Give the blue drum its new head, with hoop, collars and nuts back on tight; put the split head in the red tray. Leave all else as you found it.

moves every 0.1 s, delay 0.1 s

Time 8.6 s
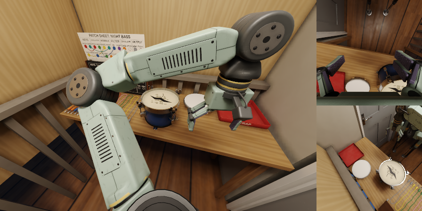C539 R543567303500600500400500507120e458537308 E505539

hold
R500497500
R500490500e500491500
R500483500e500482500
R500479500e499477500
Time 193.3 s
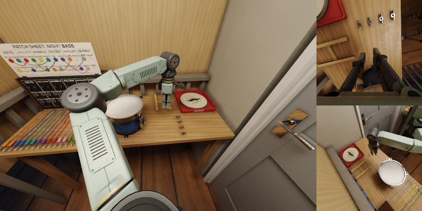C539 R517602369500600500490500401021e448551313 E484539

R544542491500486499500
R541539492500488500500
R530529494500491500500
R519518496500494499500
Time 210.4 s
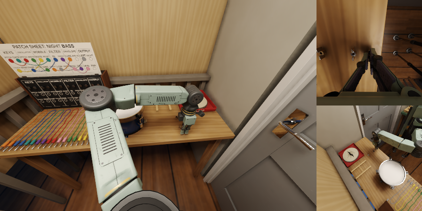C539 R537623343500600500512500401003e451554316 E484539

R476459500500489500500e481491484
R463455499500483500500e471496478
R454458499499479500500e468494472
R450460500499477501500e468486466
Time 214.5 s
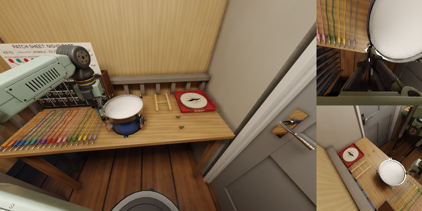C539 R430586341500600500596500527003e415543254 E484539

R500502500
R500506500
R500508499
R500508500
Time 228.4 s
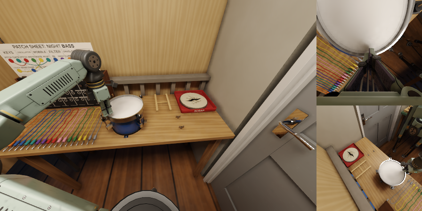C539 R436590340499600501572501431000e412551253 E484539

R462501486499501499500
R465500505500502499500
R473500518
R486500517
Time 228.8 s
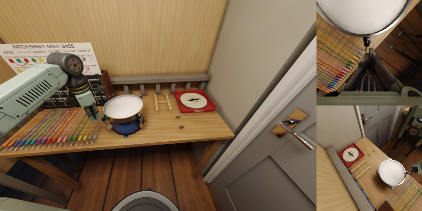C539 R423590337501600500570500429000e411553251 E484539

R494501508
R500500501
hold
hold
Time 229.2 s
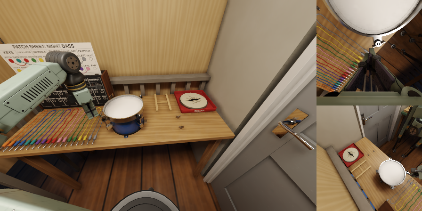C539 R420590340500600500570500429000e411553253 E484539

hold
R502492501
R506486502500501500520
R519485506500504500500
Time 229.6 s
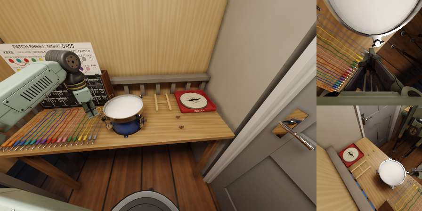C539 R422587340500600500570500429000e412552254 E484539

R533490511500506500500
R548495516500508500500
R557499519500510500500
R562500520500511500500
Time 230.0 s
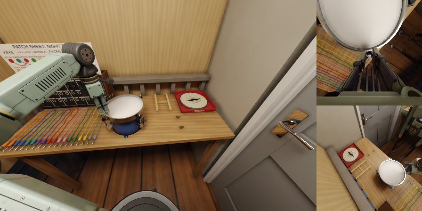C539 R439584346500600500562500421020e414549263 E484539

R561500520500510500500
R563500520500510500500
R563500520500511500500
R562500520500511499500
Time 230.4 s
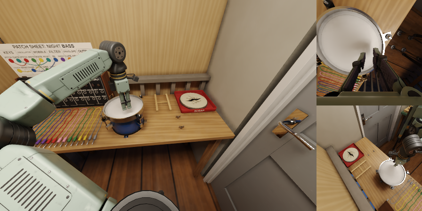C539 R465584354499600500549500413020e421546279 E484539

R562501520500511499500
R560502520500510499500
R560505519501510499500
R560513519501510500500
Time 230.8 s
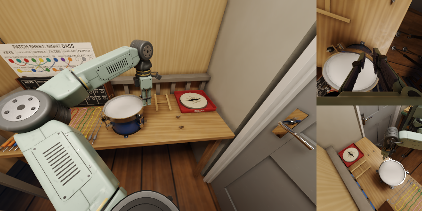C539 R490585363500600499536500407020e433545296 E484539

R556522518501510500500
R553532518500510500500
R547539516500508499500
R545543515500508499500
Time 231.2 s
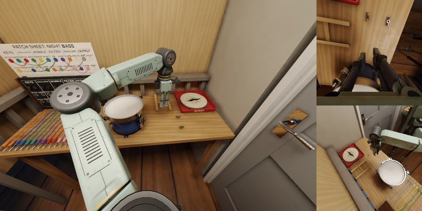C539 R512597370499600499523499403020e446549311 E484539

R544544515501507499500
R541543514501507500500
R538540512501507500500
R529531509501505499500
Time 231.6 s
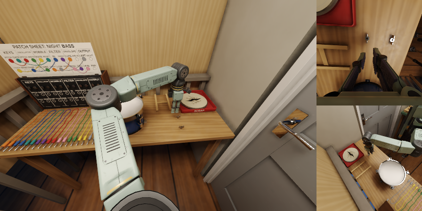C539 R530614375499600499512499401020e458558321 E484539

R518519507501503499500
R507509504
hold
hold
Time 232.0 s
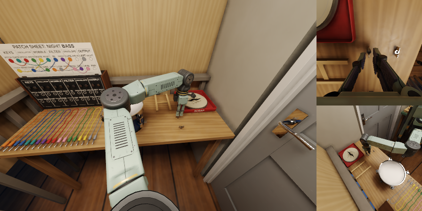C539 R535620377500600500510500400020e462561324 E484539

hold
hold
R500506500
R500511500
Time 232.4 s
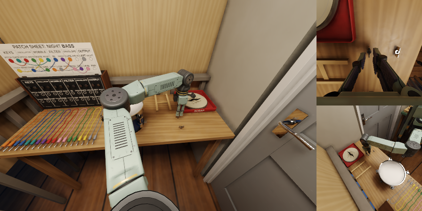C539 R535620377500600500510500400020e462561324 E484539

R500515500
R500514501500499500480
R500510500
R500504500
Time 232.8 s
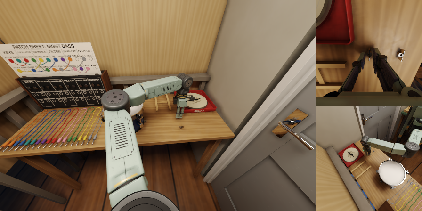C539 R535626377500600500511500401020e462564324 E484539

hold
hold
hold
hold
